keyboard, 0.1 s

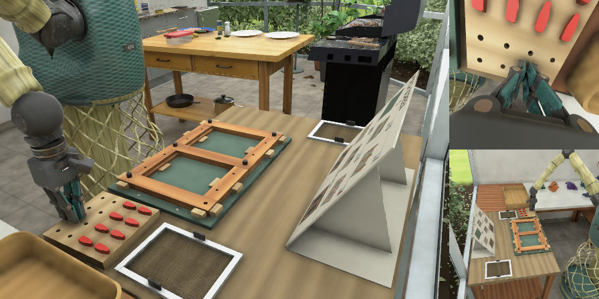R -362 450 576, -1 100 0, -48 0 -88, 7. Base. Camera 493, -3 48 88, 100 5 0

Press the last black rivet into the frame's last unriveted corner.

> x7
